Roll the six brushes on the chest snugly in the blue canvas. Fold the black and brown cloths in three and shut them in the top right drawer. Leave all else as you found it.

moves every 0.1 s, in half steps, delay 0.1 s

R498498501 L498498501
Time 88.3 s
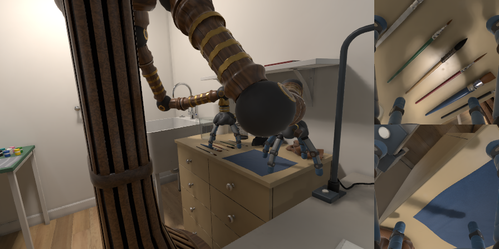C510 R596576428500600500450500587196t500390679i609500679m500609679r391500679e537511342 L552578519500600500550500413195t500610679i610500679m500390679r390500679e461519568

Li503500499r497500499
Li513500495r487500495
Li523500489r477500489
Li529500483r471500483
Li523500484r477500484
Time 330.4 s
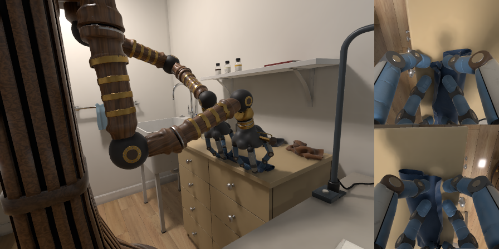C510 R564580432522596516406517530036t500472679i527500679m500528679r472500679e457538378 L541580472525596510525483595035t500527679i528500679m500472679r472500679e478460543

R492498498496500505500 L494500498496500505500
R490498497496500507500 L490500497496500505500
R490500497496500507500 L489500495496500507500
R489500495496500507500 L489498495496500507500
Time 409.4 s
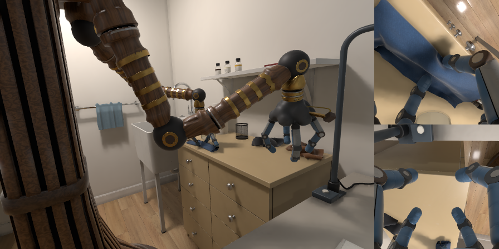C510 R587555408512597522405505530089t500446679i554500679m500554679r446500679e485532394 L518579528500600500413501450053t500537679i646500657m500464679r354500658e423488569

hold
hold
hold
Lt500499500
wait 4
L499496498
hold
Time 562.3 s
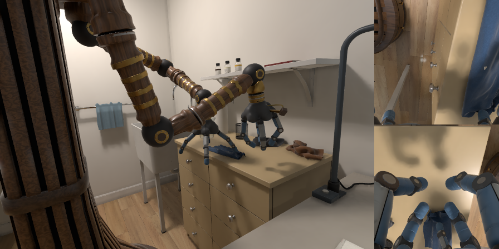C510 R575559440515599509404512527048t500466678i534500679m500534678r466500679e473532407 L522582479503600504513495599195t500637659i638500662m500362662r362500662e468465552

L502526494
L499520498
L498510499501498498500
hold
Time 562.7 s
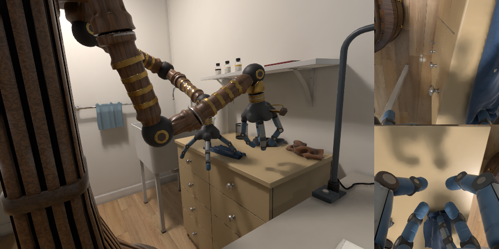C510 R575559440515599509404512527048t500466678i534500679m500534678r466500679e473532407 L523587478503600504512495599195t500637658i638500662m500362662r362500662e468468551

hold
hold
L500500500
L501500502
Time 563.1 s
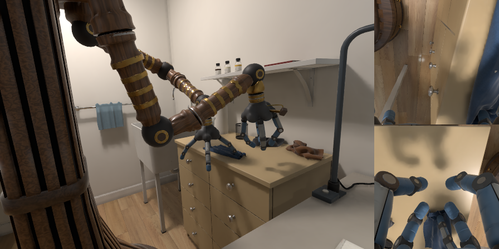C510 R575559440515599509404512527048t500466678i534500679m500534678r466500679e473532407 L523587478504600505512495599195t500637658i638500662m500362662r362500662e468468551

L503500503498502501500r499501499e504494499
L505498506
L505500506500502500500t500499501r498501499
L507500506500502500500r498500499
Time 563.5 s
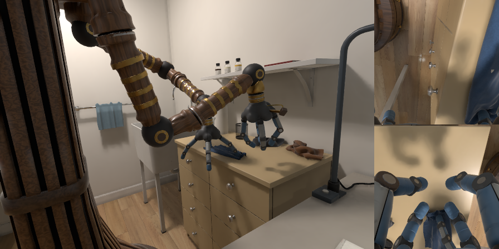C510 R575559440515599509404512527048t500466678i534500679m500534678r466500679e473532407 L524587479503600504513495599195t500637658i638500662m500362662r363500662e469467551

L507500506500504500500
L506498508t500499501
L505498506498502499500r501500501
L507500506498502501500
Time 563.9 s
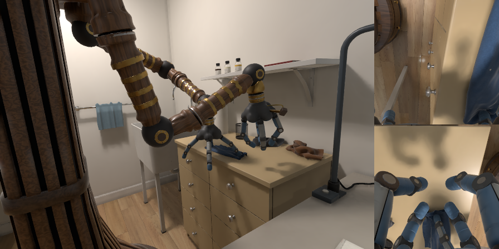C510 R575559440515599509404512527048t500466678i534500679m500534678r466500679e473532407 L526587481504600505515495599195t500637659i638500662m500362662r361500661e469466551

L507500506
L505500506498502499500
L503500503498502499500
L501500502
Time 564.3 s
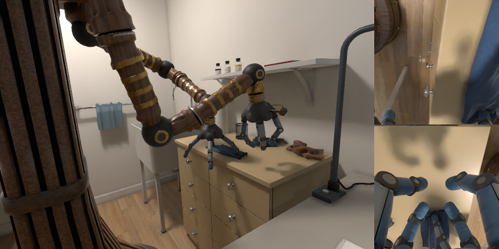C510 R575559440515599509404512527048t500466678i534500679m500534678r466500679e473532407 L527587482504600504517495598195t500637659i638500662m500362662r361500662e469466551

hold
hold
hold
hold
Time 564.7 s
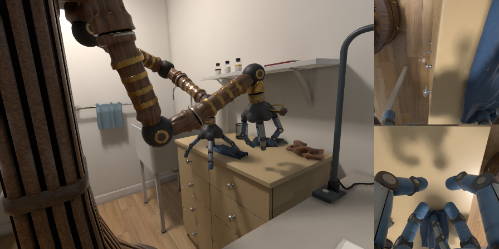C510 R575559440515599509404512527048t500466678i534500679m500534678r466500679e473532407 L528587482504600504517495598195t500637659i638500662m500362662r361500662e469466551

L498502499499502502500
L498502499501502502500t500498501
L498502499
L500502500r501499500
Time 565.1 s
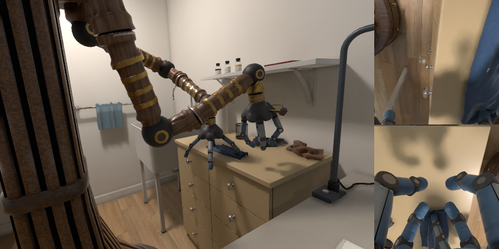C510 R575559440515599509404512527048t500466678i534500679m500534678r466500679e473532407 L528587482503600506518494598195t500636659i638500662m500362662r361501661e470466550

L502502501r502499501
L503502503499498502500t500499501
L505502504
L507502504
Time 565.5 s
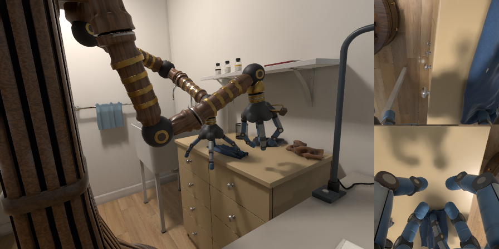C510 R575559440515599509404512527048t500466678i534500679m500534678r466500679e473532407 L529587483504600506517494598195t500636659i638500662m500362662r361499661e470466550

L509502505t500500501
L509502505
L509502505r501501501
L509502505499498504500
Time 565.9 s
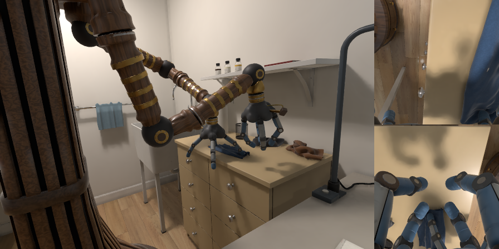C510 R575559440515599509404512527048t500466678i534500679m500534678r466500679e473532407 L531587484504600506517494598195t500637659i638500662m500362662r361499661e470466550

L507502504t500499500r502501501
L507502504
L507502504
L505502504499498502500t500499500
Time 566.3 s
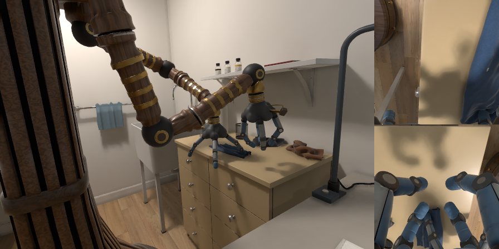C510 R575559440515598509404512527048t500466678i534500679m500534678r466500679e473532407 L533587485504600505516494599195t500637659i638500662m500362662r362500662e471466549

L501502502
L499502502
hold
Lr500501500
hold
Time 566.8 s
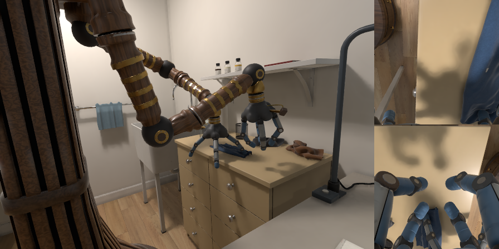C510 R575559440515599509404512527048t500466678i534500679m500534678r466500679e473532407 L534587485504600505515494599195t500636659i638500662m500362662r363500662e471466549

L498500499
L496490499
L496478501501500502500e506484502
L495470503502500501500r499500500e505478506
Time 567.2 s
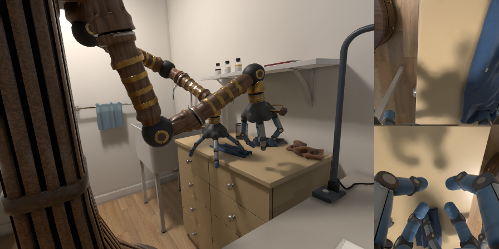C510 R575559440515599509404512527048t500466678i534500679m500534678r466500679e473532407 L534586485503600506515494599195t500636659i638500662m500362662r363501662e471464550

L492472506503500497500t500501500e499480510
L488482513509502490500
L481494522515502486500r500499500
L478500527516502482500
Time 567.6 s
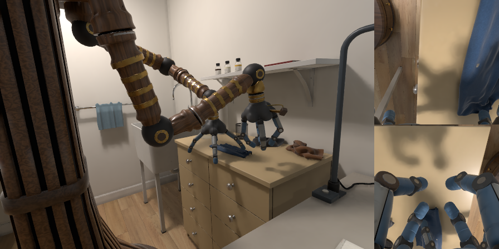C510 R575559440515599509404512527048t500466678i534500679m500534678r466500679e473532407 L532581487508599511516488598195t500637659i638500662m500362662r361501662e470460552

L478502531517502478500
L478506531519502478500
L480510532519500478500
L487516531518500480500
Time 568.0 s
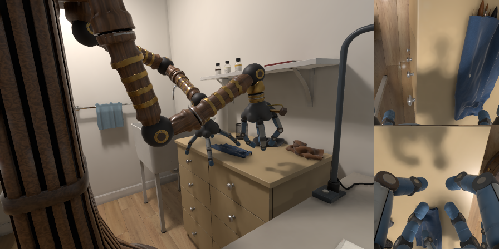C510 R575559440515599509404512527048t500466678i534500679m500534678r466500679e473532407 L528582495524594523514473595195t500637659i638500662m500362662r362500662e467461555

L491520531518502480500
L493524529519502478500e498522491
L493528529519502478500e500526487
L497530530519502478500e496534486
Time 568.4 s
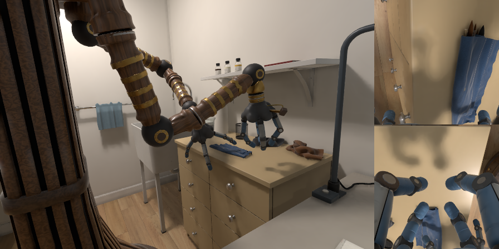C510 R575559440515599509404512527048t500466678i534500679m500534678r466500679e473532407 L527587502538586535509459591195t500637659i638500662m500362662r362500662e466466554

L500532527516502480500e481552488
L499534518512502487500e469562491
L499532510509500492500
L499528504504500495500
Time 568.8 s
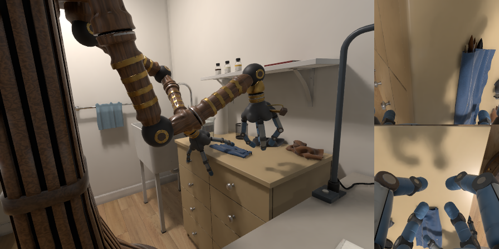C510 R575559440515599509404512527048t500466678i534500679m500534678r466500679e473532407 L528594508548577543505449586195t500637659i638500662m500362662r362500662e461476552

L498522499
L499512498
hold
L498498499
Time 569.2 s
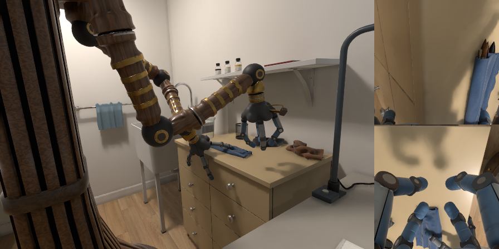C510 R575559440515599509404512527048t500466678i534500679m500534678r466500679e473532407 L528597508549575544504448585195t500637659i638500662m500362662r362500662e461479551

hold
hold
L500500500
hold
L498502499
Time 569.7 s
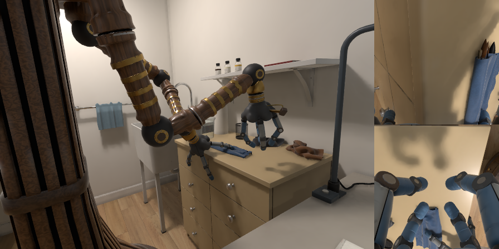C510 R575559440515599509404512527048t500466678i534500679m500534678r466500679e473532407 L528598508549575544504448585195t500637659i638500662m500362662r362500662e461479551

hold
L497500497
L495498496
L492498493
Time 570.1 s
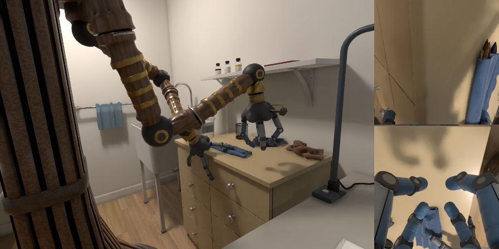C510 R575559440515599509404512527048t500466678i534500679m500534678r466500679e473532407 L527598508549575544504448585195t500637659i638500662m500362662r361500662e461479551

L490500493
L489500495
L489498495
L488498492r501500500
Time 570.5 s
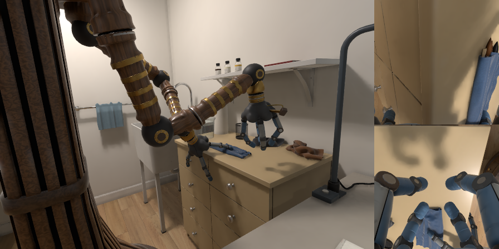C510 R575559440515599509404512527048t500466678i534500679m500534678r466500679e473532407 L526598507549575544504448585195t500637659i638500662m500362662r361500661e460480551

L488500492
L488500492
L488500492
L488500492
